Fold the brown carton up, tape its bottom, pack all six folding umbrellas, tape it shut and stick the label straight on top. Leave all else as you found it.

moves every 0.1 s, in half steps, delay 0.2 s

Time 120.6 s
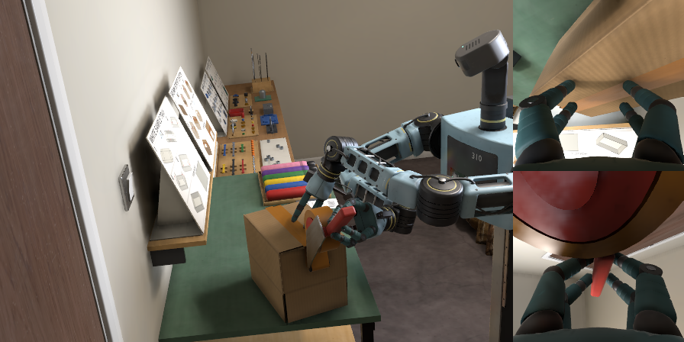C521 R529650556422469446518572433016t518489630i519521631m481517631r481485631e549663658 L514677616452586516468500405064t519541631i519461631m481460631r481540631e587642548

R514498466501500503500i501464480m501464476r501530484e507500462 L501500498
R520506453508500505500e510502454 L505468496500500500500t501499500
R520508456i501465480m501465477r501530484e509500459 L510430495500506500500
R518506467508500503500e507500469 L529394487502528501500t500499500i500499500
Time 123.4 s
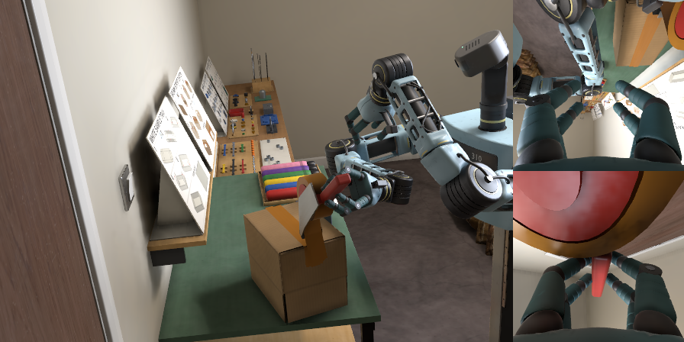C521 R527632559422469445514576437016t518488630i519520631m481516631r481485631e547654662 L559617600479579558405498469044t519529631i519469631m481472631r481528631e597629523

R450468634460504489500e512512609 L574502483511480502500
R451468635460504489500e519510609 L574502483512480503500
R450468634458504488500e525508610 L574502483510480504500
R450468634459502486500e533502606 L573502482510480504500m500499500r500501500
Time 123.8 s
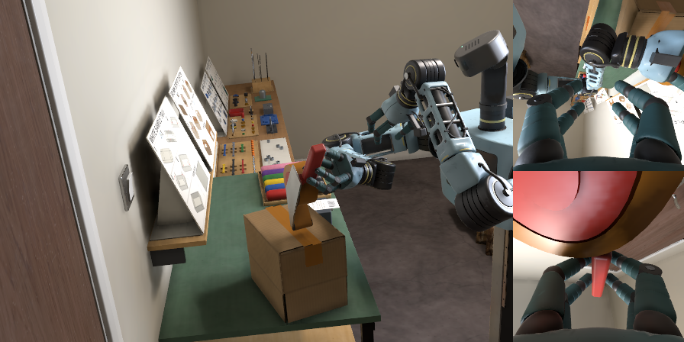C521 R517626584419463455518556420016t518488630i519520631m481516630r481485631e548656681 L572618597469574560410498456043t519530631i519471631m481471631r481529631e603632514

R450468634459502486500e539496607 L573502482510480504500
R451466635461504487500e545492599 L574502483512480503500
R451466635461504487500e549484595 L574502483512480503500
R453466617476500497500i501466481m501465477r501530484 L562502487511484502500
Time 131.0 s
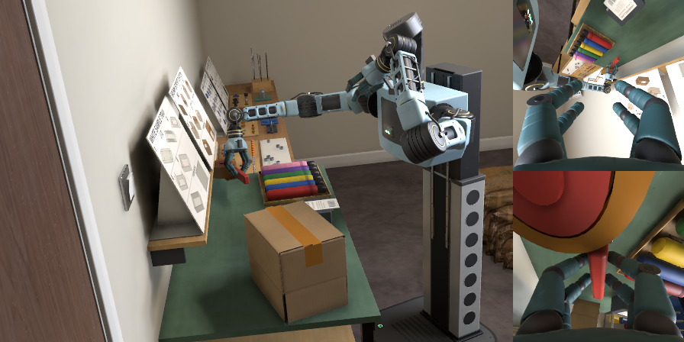C521 R459710789499591459590519538016t518485631i519518630m481515630r481483631e536659820 L568618703454567558422500437043t519530631i519471631m481470631r481530631e596633615

Ri501470484m501470483r501533481
R506500499t500521490i501470484m501470484r501533481
R511530493504500500500i501470484m501470484r501533481
R516562489507502497500i501470484m501470484r501533481
R516580489i501470484m501470484r501533481
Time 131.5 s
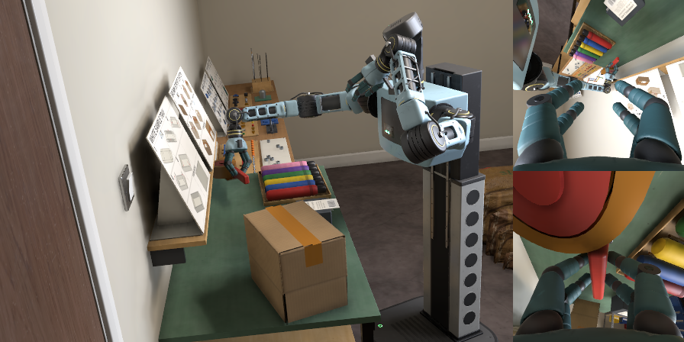C521 R459710789499591459590519538016t518486631i519518630m481515630r481483631e537660820 L568618703454567558422500437043t519530631i519471631m481470631r481530631e596633615

R510576495i501470484m501470484r501533481
R506560499i501470484m501470484r501533481
R503542499i501470484m501470484r501533481
R504522500i501470484m501470484r501533481
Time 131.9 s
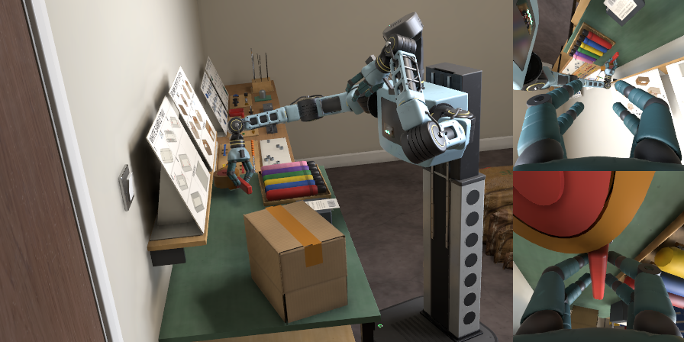C521 R461724787501592460591516538016t518486631i519518630m481515630r481483631e537664819 L568618703454567558422500437043t519530631i519471631m481470631r481530631e596633615

Ri501470484m501470484r501534481
Rt500521489i501470484m501470483r501534480
R503498499i501470484m501470483r501534480
Ri501470484m501470483r501534480
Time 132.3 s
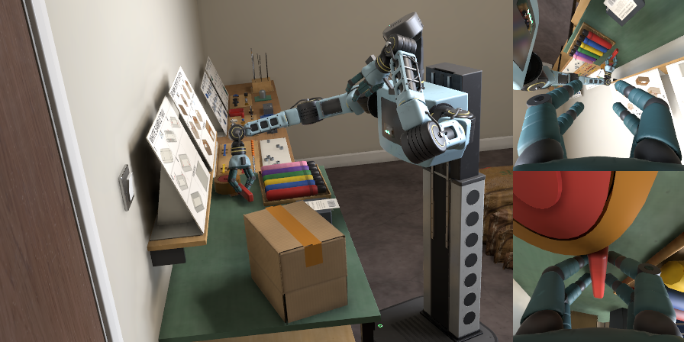C521 R461727787500592461591516538016t518486631i519518630m481515630r481484631e537665818 L568618703453567558422500437043t519530631i519471631m481470631r481530631e596633615

Ri501470484m501470484r501534481
R501500498498500499500t500511495i501484493m501484493r501518492
Rt500500501i500501500m500501500r500500499
Rt500498500i500502500m500502500r500498500
Rt500496500i500504500m500504500r500496500
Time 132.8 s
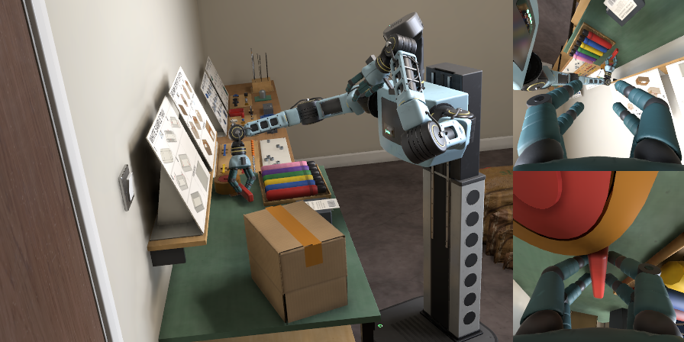C521 R461727787501592460591516538019t518484632i519519631m481517630r481482631e536665817 L568618703453567558422500437043t519530631i519471631m481470631r481530631e596633615

Rt500488499i500510500m500510500r500490500
R503498499t500485499i500515500m500516500r500488499
Rt500490500i500509501m500510501r500491500
Ri500502500m500504501
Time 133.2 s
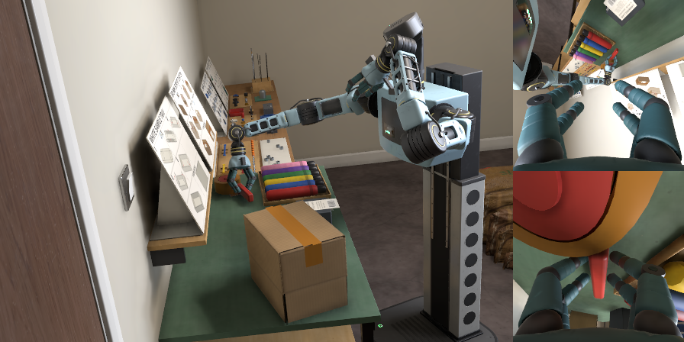C521 R461728787501592460591516538037t518474631i519528631m481526630r481474631e536665817 L568618703454567558422500437043t519530631i519471631m481470631r481530631e596633615

hold
hold
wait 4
R504484498
R503458499
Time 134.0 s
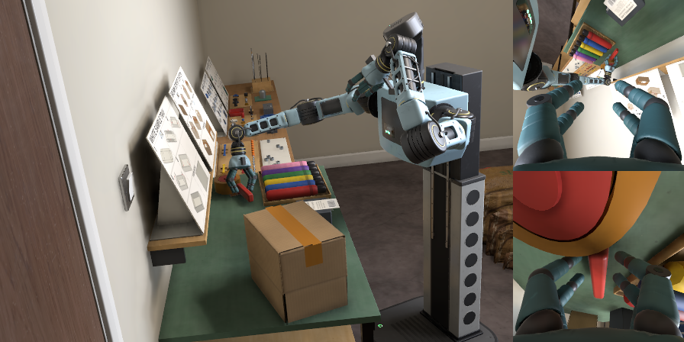C521 R461727787501592460591516538044t518470631i519530631m481530631r481470631e536665818 L568618703453567558422500437043t519530631i519471631m481470631r481530631e596633615

R510434499
R520418498
R544412501
R573408503
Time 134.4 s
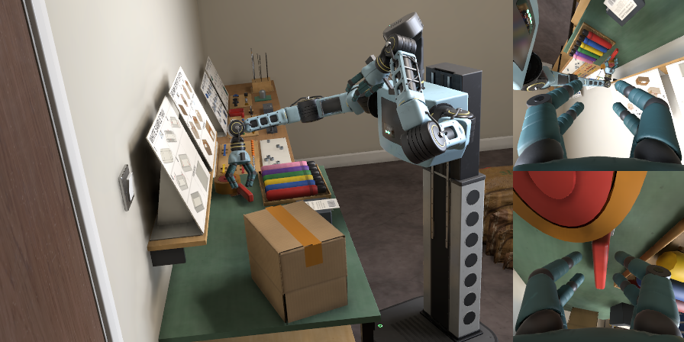C521 R462719787500592461591516538044t518470631i519530631m481530631r481470631e538662821 L568618703454567558422500437043t519530631i519471631m481470631r481530631e596633615

R581422503
R561450500
hold
hold
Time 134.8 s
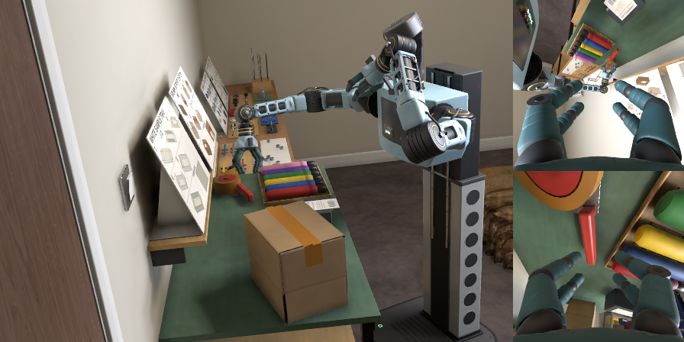C521 R473706788499592461591517538044t518470631i519530631m481530631r481470631e546655832 L568618703454567558422500438043t519530631i519471631m481470631r481530631e596633615

hold
R503498499
hold
B502505499
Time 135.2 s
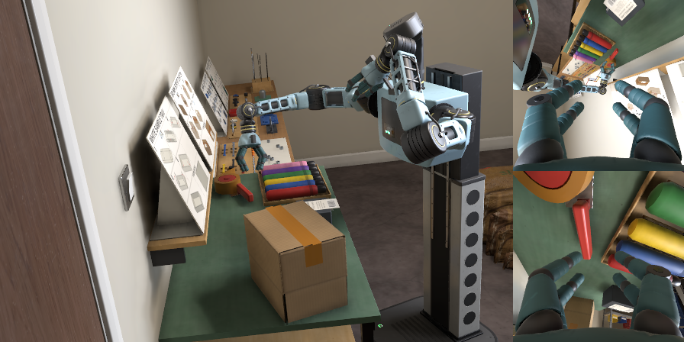C521 R473706788501592460591516538044t518470631i519530631m481530631r481470631e547655832 L568618703454567558422500437043t519530631i519471631m481470631r481530631e596633615

B505515499
B509527498
B513537497
B516546496
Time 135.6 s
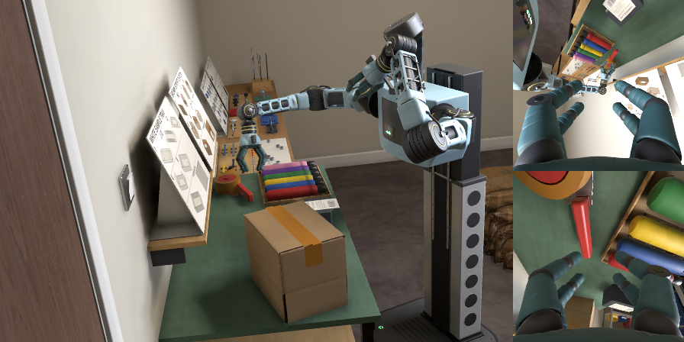C521 R474706783501592460591516538044t518470631i519530631m481530631r481470631e547655826 L568618699454567558422500438043t519530631i519471631m481470631r481530631e596634609

B519554495
B521559494
B522563494
B522565494
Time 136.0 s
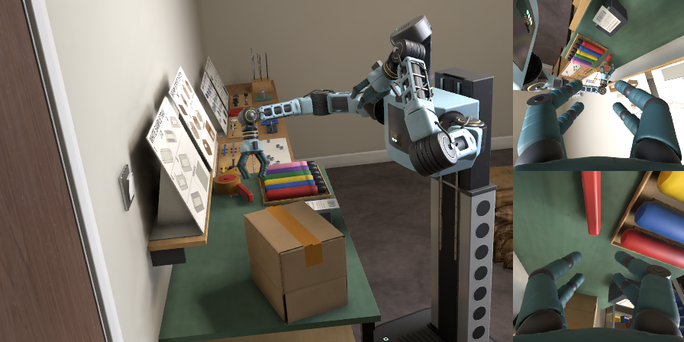C521 R476706762500592460592516537044t518470631i519530631m481530631r481470631e550655805 L569618676454567559421500439043t519530631i519471631m481470631r481530631e596634587

B523565494
B522563495
B521559495
B518553495
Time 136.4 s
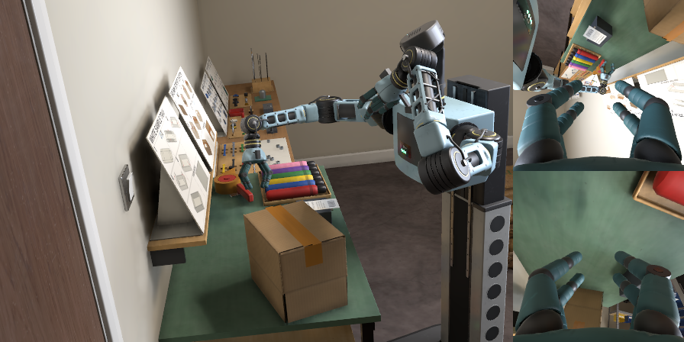C521 R478706733499592461592516535044t518470631i519530631m481530631r481470631e553655778 L569618645456567560420500440043t519530631i519471631m481470631r481530631e594633560

B516545496
B512536497
B509525498
B505514499
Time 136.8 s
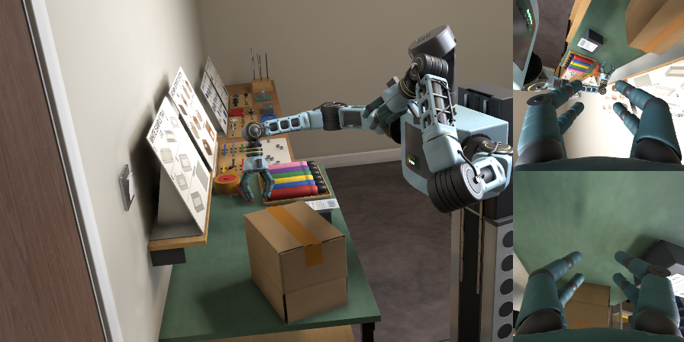C521 R479705717499592461593516534044t518470631i519530631m481530631r481470631e554655758 L570618628456566561419500441043t519530631i519471631m481470631r481530631e593633540

hold
hold
hold
hold
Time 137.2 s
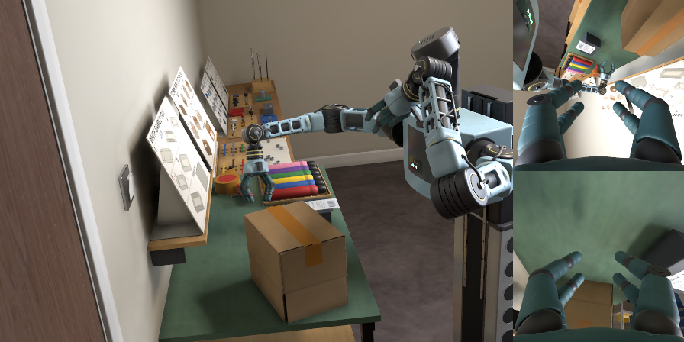C521 R479706714499592461593516534044t518470631i519530631m481530631r481470631e554655755 L569618625456567561419500441043t519530631i519471631m481470631r481530631e593633536

hold
R497486479514486530500 L492526460510486473500
R492478464528470560500 L480554431519472446500
R490470449534456585500 L469582410527462423500
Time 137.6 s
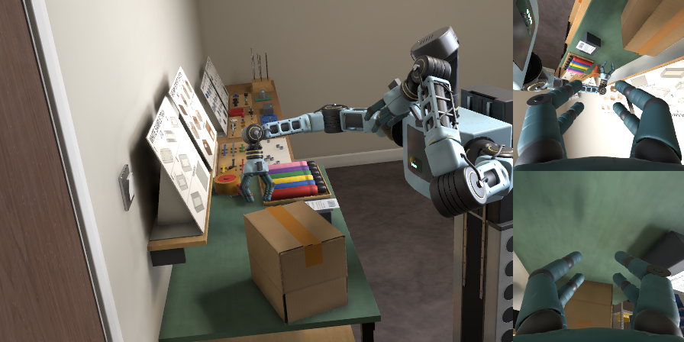C521 R478705713493593464590521537044t518470631i519530631m481530631r481470631e555655755 L568620623459568561421507439043t519530631i519470631m481470631r481530631e594634535

R491468435531448595500 L463594404531462413500
R494468426522444596500 L457602410533464410500
R497472418512440597500 L452606418534468408500
R502476409502436595500 L448612425537470410500e558572482
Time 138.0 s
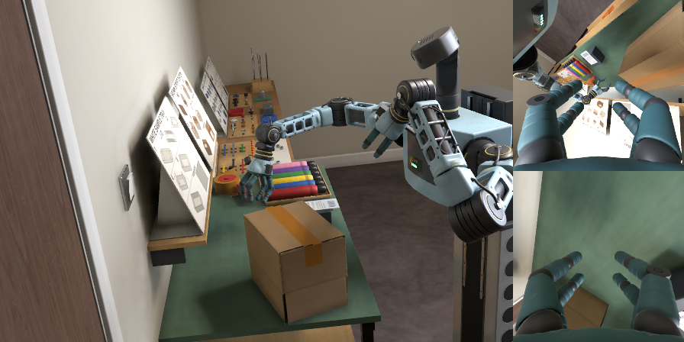C521 R475700703455585472556551565044t518470631i519530631m481530631r481470631e563649761 L562635608480571567450552430043t519530631i519471631m481470631r481530631e603649528

R508478404493434590500 L448610432539474416500
R514484417488442573500 L458592446534478434500
R515490434486456553500 L471570460526484455500
R514496452486466538500 L479552473521488471500
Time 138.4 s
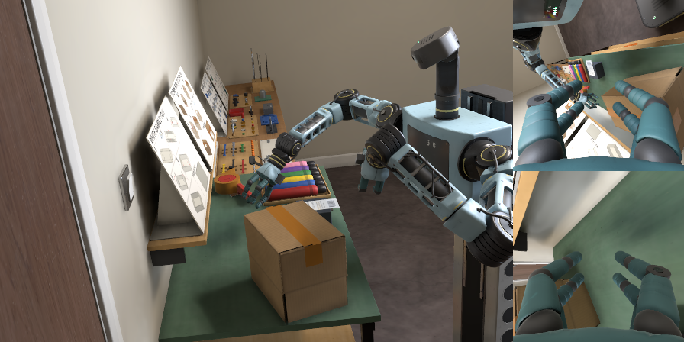C521 R475696688434556451502567574044t518470631i519530631m481530631r481470631e568645763 L554652597500559580490580441043t519530631i519471631m481470631r481530631e612660526

R511498460485472531500 L482544477518490476500
R513502461485470528500 L482540479518490478500
R510500457484470533500 L478546475519488477500
R512502444479462541500 L471562470529484473500
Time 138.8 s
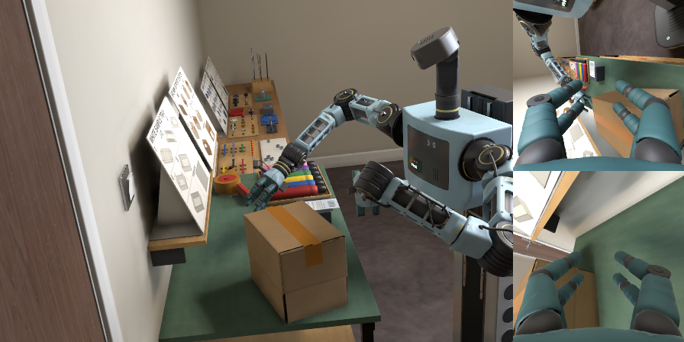C521 R477696681435540436477571567044t518470631i519530631m481530631r481470631e568646763 L551659594504550587505586450043t519530631i519471631m481470631r481530631e615665526

R514504433471454550500e458550476 L464578463536480468500
R521510421465444560500e443566460 L455594458549468467500
R525516414461434570500 L449606454559452466500
R528524421467426576500 L445614452562438465500
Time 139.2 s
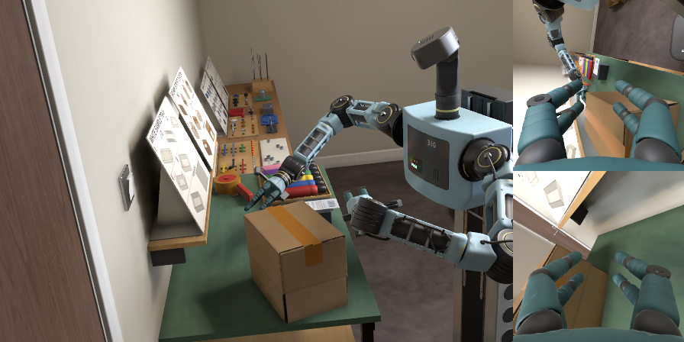C521 R479696671444515418447569549044t518470631i519530631m481530631r481470631e562654760 L546669589501533594523592468043t519530631i519470631m481470631r481530631e618672528

R527528430476422577500e408584398 L445618452558432468500
R525528445487418577500e401558379 L440616453542442474500e534568536
R522526457499418577500e397528360 L434616454525458483500e492562542
R520532468512418576500e401506346 L425610453e444550548
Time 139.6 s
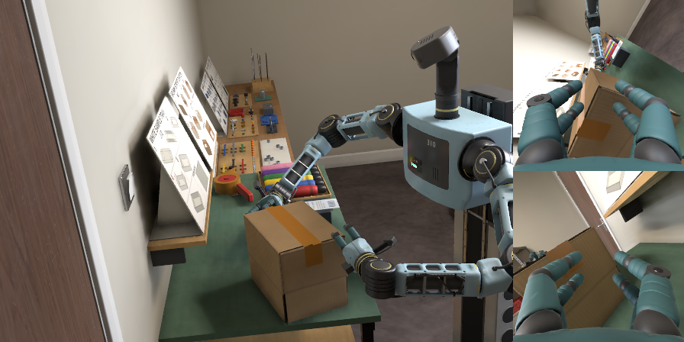C521 R483699659484485403410543508044t518470631i519530631m481530631r481470631e548667745 L535688581471503596544589510044t519530631i519470631m481470631r481530631e628682532

R520538472520424574500e414498335 L419604456505490496500e407534550
R517530480519442557500e441496364 L433576468501496498500
R512514489512466533500 L460542485
hold
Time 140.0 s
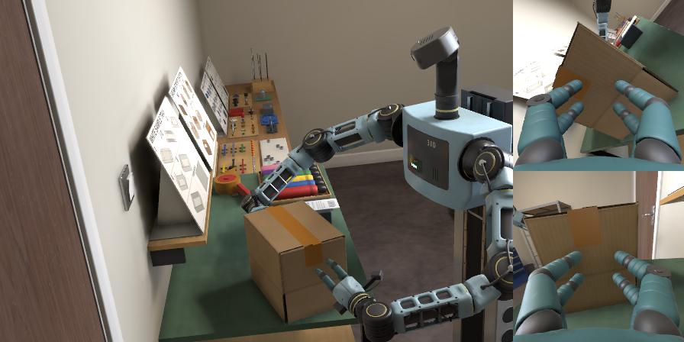C521 R487706654531495405405505469044t518470631i519530631m481530631r481470631e534668721 L523705573463499593546586520044t519530631i519470631m481470631r481530631e617689539

hold
hold
R503498499502500501500
hold
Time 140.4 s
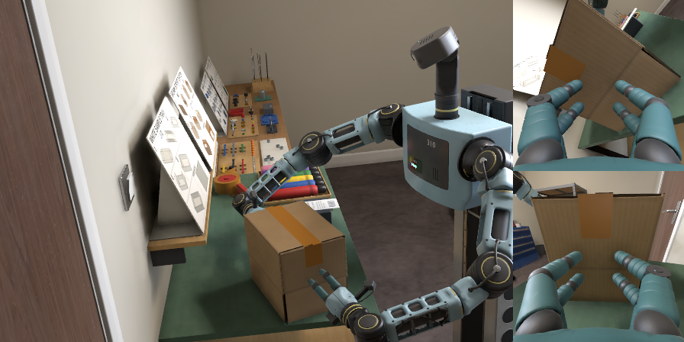C521 R488707654537499407407500463044t518470631i519530631m481530631r481470631e533668717 L521707573462500593546586519044t519530631i519470631m481470631r481530631e614689541

hold
R502498501500500500500
hold
hold
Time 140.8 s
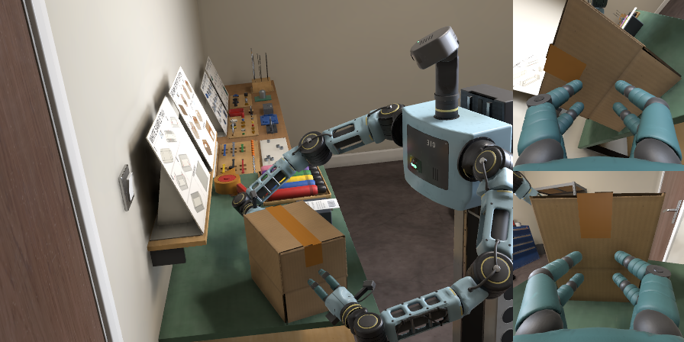C521 R488707654537500407407500463044t518470631i519530631m481530631r481470631e532667717 L521707573462500592546586519044t519530631i519470631m481470631r481530631e614689541

hold
hold
R504498500
R507496500 L501498503
hold
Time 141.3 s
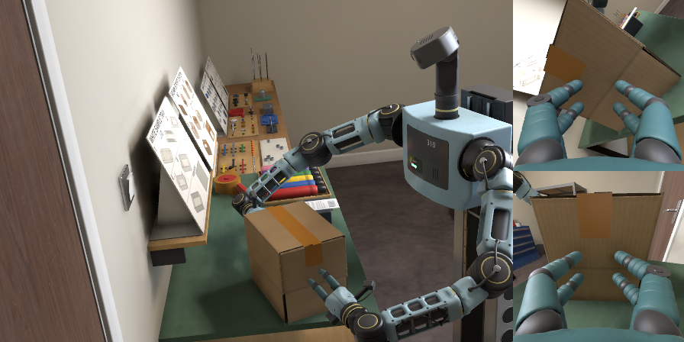C521 R488707654537500407407500463044t518470631i519530631m481530631r481470631e532668717 L521707573462500592546586519044t519530631i519470631m481470631r481530631e614689541

hold
hold
hold
R511500486 L502498520
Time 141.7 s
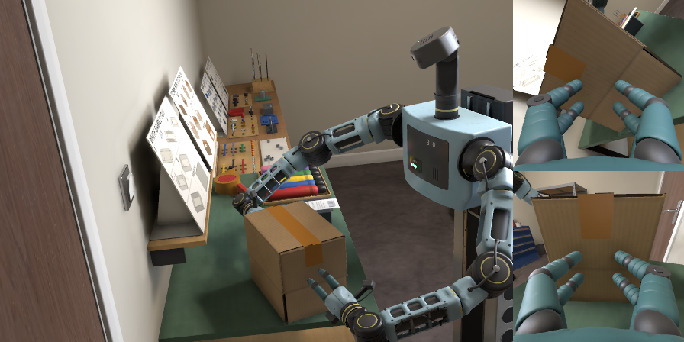C521 R488707654537500407407500463044t518470631i519530631m481530631r481470631e533667718 L520707573462500592546586519044t519530631i519470631m481470631r481530631e614689541

R521500471500498500500e497490498 L500498538
R524500465e495486497 L497498546
R520500468e494486494 L497498538
R514500478e495488492 L497500527
R510496485 L497498517
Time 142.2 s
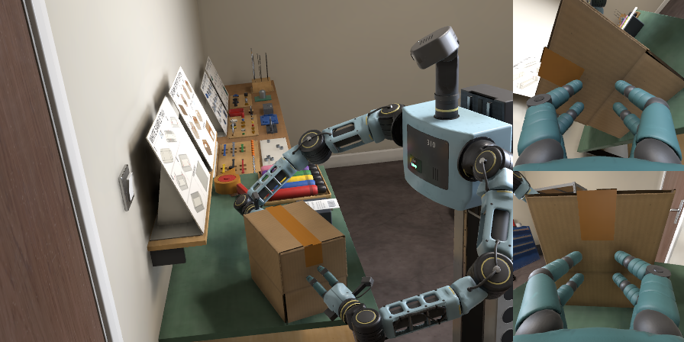C521 R491707649538500407407500462044t518470631i519530631m481530631r481470631e532665718 L520707578462500592546587519044t519530631i519470631m481470631r481530631e615690542

R509482489505498489500m500499500 L497484512505500489500
R509466489509498478500m500497500 L495468511509500478500
R509456489512496465500m500496500 L496456510514498466500t500500501
R511452490515496457500m500495500 L496454510517498458500i500499501
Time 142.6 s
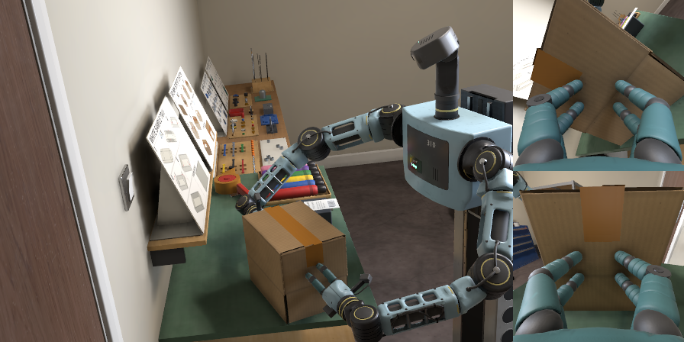C521 R491706648536500407407503464044t518470631i519530631m481533631r481470631e532662720 L520706580463500593549585519043t519530630i519471631m481470631r481530631e615690541

R511456490518498448500i500500501m500494500 L496456510522500450500i500498501
R511458490521498440500 L496462510524500442500t499499501
R511464493524498432500m500493500 L495466511527500434500e493492496
R511470493526498429500m500492500 L495472511528500428500i500497501
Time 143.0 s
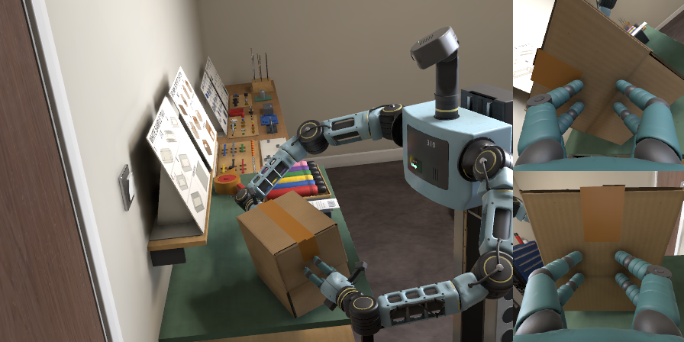C521 R491699648536501407411529466044t518470631i519530631m481533631r481470631e531656723 L519699580463500593568568527043t519531631i519471631m481470631r481530631e615687538

R511480493528500421500 L495482511530500422500
R513488491530500415500m500491500 L495492511531500416500t499499501e492498502
R513496491531500409500 L496500510533500410500i500497501
R514498492533500405500m500491500 L495504511535500406500i500497501e491504506
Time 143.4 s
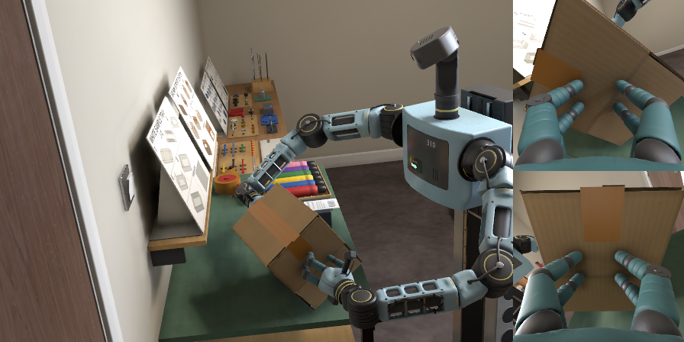C521 R491696649535501406435572476044t518470631i519530631m481533631r481470631e532653725 L519695580465500594591524534043t519530631i519471631m481470631r481530631e614686537

R514500492534500401500i500499500m500490500 L497506512535500402500i500497501e491504506
R514500492533500398500 L497506512536500400500e491502506
R514500492534500396500m500490500 L499506513536502397500e490504508
R514498492534502396500 L499506513534502396500i500497500
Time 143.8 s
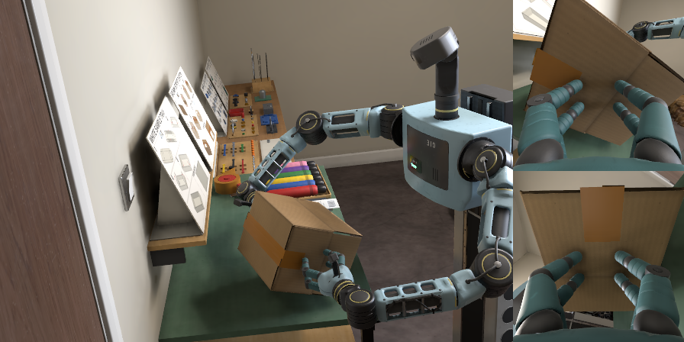C521 R492696649534502406482598495044t518470631i519530631m481531631r481470631e531651725 L519695580465499594589467532043t518529631i519470631m481470631r481530631e613686538

R514500492534502396500e502500501 L500506514533502398500
R514500492531504397500m500490499 L500508514533502398500e492502505
R514504492531504397500 L502510515533504398500t500501500
R514506492531504397500e503508507 L502514515533504398500e490510513
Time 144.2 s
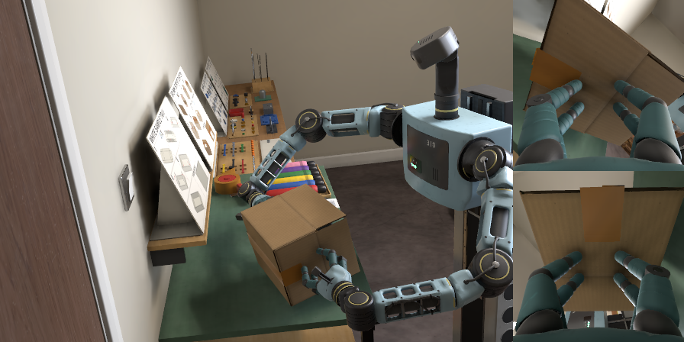C521 R494697650534502406532594514043t518470631i519530631m481531631r481470631e531649725 L518696580466499594560423521044t518529631i519469631m481470631r481530631e613686538

R514512492532504400500e502512504 L502518515532504400500
R514520492532504404500i500501500e502516501 L503524514531504406500
R511528493528504414500e500520493 L505534515527504415500i500499501e486510515
R510536492523504425500m500493500e499528490 L503540514523504425500t499502501e483514520
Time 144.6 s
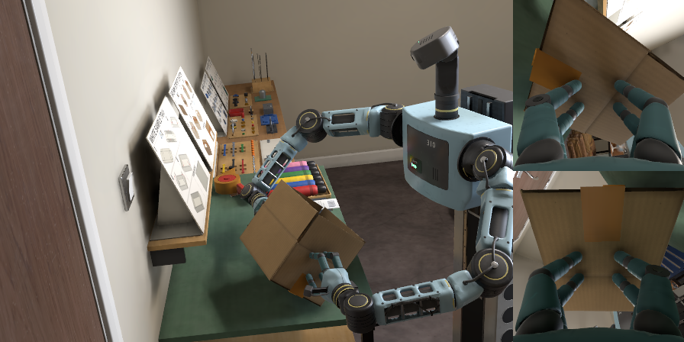C521 R495699651534501406577558528043t518470631i519529631m481528631r481470631e532651726 L519699581466499594508400502044t519529631i519469631m481470631r481530631e612687539

R508542491519504439500i500502501 L503544514519504439500
R508542491516504448500m500494501 L503542514515504450500
R506538490513504461500 L503538514512504462500
R505530492509504470500i500502501m500495501 L504530512509504470500
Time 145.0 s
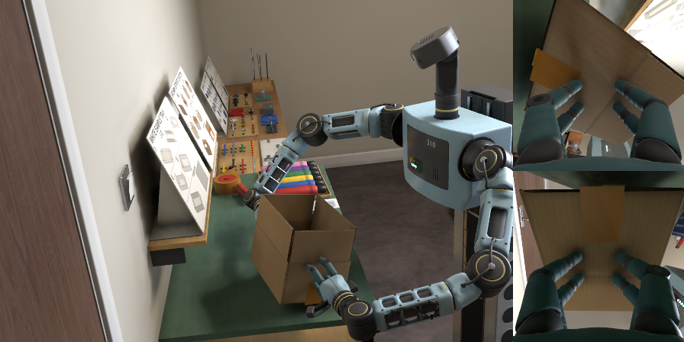C521 R496706651533500406593514533043t518470631i519529631m481528631r481470631e532655724 L519706581467500594465407487044t519530631i519470631m481470631r481530631e611688541

R501518503506504483500m500495500 L507520500i500499500
R495510516i500502500 L511510486
R491502530 L515502472
R488500538m500501500 L516498463500502500500i500501500
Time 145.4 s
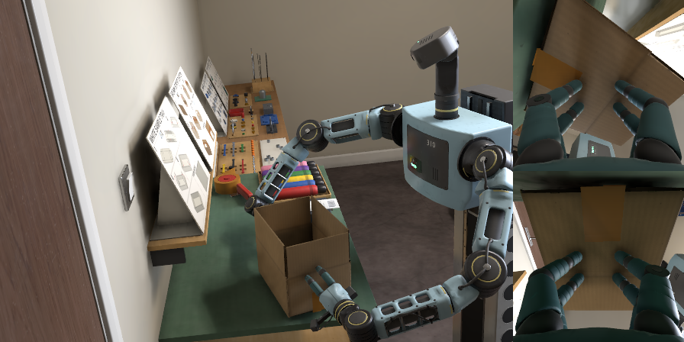C521 R496710652532500405595501532044t518470631i519530632m481526632r481470631e532658722 L520710580468500595453413484046t518531632i519469631m481470631r481530631e610689542

R493498531i500499500m500505500 L512498470t500499499i500501500
hold
hold
hold
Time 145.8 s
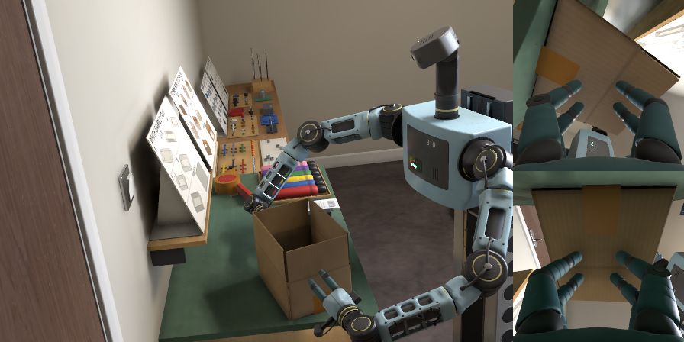C521 R494710657531500405595500531045t518470631i519531631m481527631r481470631e532659724 L521710576468500595453413484045t518531631i519470631m481470631r481530631e610688541

hold
R496470518t500497500i500503500m500504500r500497500 L515474465
R489440536 L528450428
R484416552 L539430397e522476472
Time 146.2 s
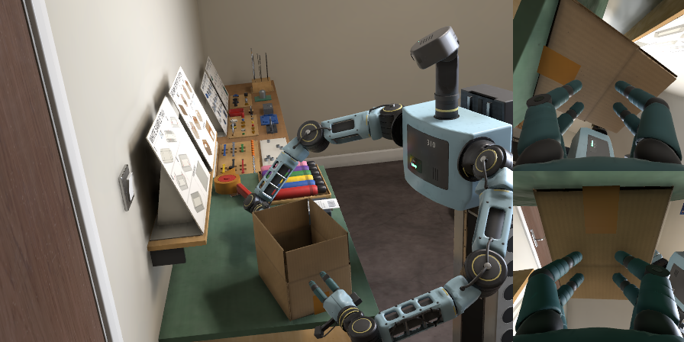C521 R494710658531500405595500531045t518470631i519530631m481530631r481469631e532658724 L522710574468500595453413484044t518530631i519470631m481470631r481530631e610688541

R486412553 L542428394
R490436539 L532448423
R493464522 L518470457
hold
